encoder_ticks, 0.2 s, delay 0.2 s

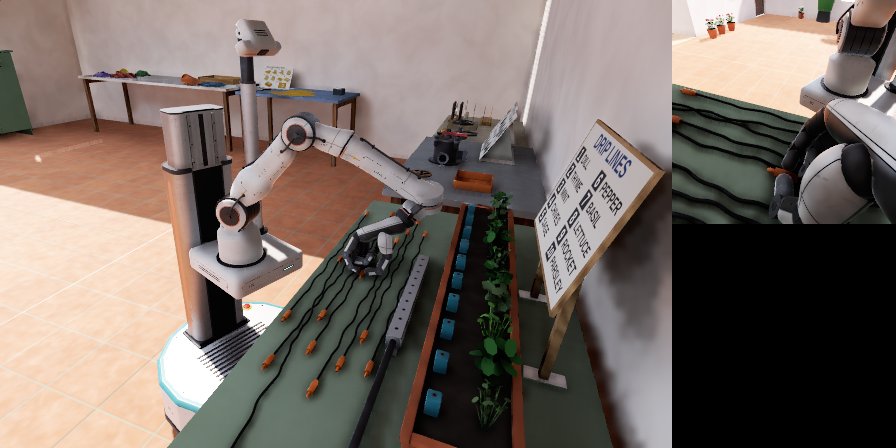R joints -28 33 85 -69 131 151, 528 98 800, 20 -47 -86, -92 -40 1, 0, tips 24 59 155, 25 87 156, 9 62 106, -14 57 94, -31 56 84. Torso joints 306. Base. Camera 1108 -687 1420, -60 68 -43, 74 67 3
1724,2420,3020,1262,3537,3763,0,24,59,155,25,87,156,9,62,106,-14,57,94,-31,56,84,306,0,0,2048

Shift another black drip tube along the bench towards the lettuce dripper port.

1724,2418,3016,1257,3545,3758,0,24,61,153,25,84,156,9,61,101,-14,57,90,-30,57,80,306,0,0,2048
